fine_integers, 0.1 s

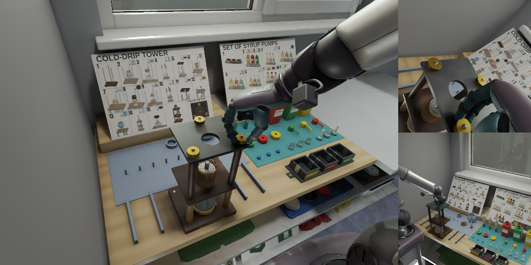R 373 -21 1086, 0 0 -100, 81 59 0, 15, tips 9 31 124, 24 59 124, 6 63 125, -10 43 56, -22 42 51. Base. Camera 93 226 1383, 69 -36 -63, -41 -91 6
37279,-2137,108594,14225,28002,71,1531,925,3062,12352,2403,5862,12433,583,6324,12508,-1005,4343,5563,-2206,4181,5061,0,0,0

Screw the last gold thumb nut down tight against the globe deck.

37397,-2252,108579,14288,27933,37,30,2044,5585,11448,2225,5181,12141,511,4887,11826,-1044,4302,5566,-2172,4180,5052,7,-18,-5
